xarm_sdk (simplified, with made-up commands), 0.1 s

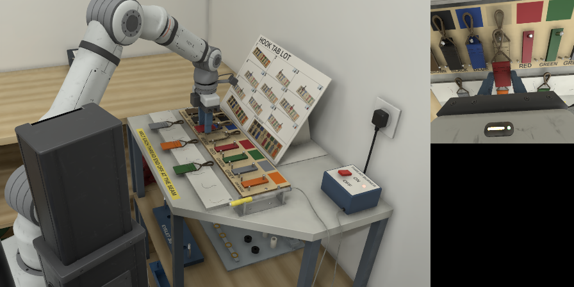R 167 -562 869, 1 1 -100, -94 33 0, 38. Base. Camera -694 226 1533, 61 -59 -53, -68 -73 3
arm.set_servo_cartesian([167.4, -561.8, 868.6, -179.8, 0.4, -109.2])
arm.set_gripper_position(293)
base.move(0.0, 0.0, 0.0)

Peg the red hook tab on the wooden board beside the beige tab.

arm.set_servo_cartesian([118.4, -568.2, 866.4, -180.2, 0.4, -109.8])
arm.set_gripper_position(224)
